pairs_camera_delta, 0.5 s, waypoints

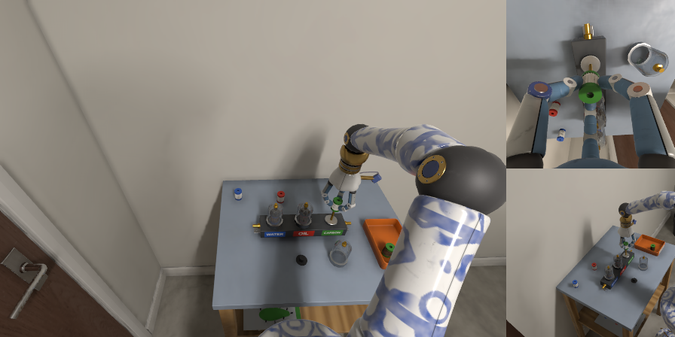R 275 112 798, -1 76 65, -55 54 -64, 23, tips 0 -20 146, 17 10 146, -17 9 146. Base. Camera 749, 0 -76 -65

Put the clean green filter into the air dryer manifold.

position x=-1 y=+11 z=+8 grip=-15 thumb thumb_x=+0 thumb_y=+11 thumb_z=-5 index index_x=-13 index_y=-8 index_z=-7 middle middle_x=+13 middle_y=-8 middle_z=-6 | base forward=+0 left=+0 turn_left=+0.0
